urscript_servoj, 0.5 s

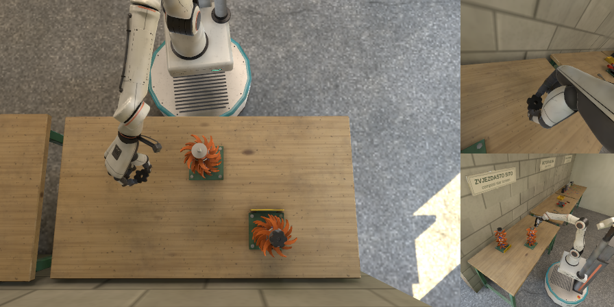R joints 18 5 105 -29 37 45, 658 -204 157, 22 16 -96, 59 -81 1, 19, tips 21 38 176, 21 94 177, 9 64 89, -14 61 79, -31 59 72. Torso joints 311. Base. Camera 800 103 1214, -17 2 -98, 11 99 0
servoj([0.3197, 0.0905, 1.8385, -0.5095, 0.6472, 0.7833])
rq_move(219)
set_thumb([0.021, 0.038, 0.176])
set_index([0.021, 0.094, 0.177])
set_middle([0.009, 0.064, 0.089])
set_ring([-0.014, 0.061, 0.079])
set_little([-0.031, 0.059, 0.072])
set_torso([0.311])
set_base([0.000, 0.000, 0.0000])

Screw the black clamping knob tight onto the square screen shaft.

servoj([0.2535, -0.0416, 1.7421, -0.3109, 0.8763, 0.3418])
rq_move(248)
set_thumb([0.025, 0.075, 0.163])
set_index([0.028, 0.058, 0.163])
set_little([-0.030, 0.059, 0.072])
set_base([0.000, 0.000, -0.0002])
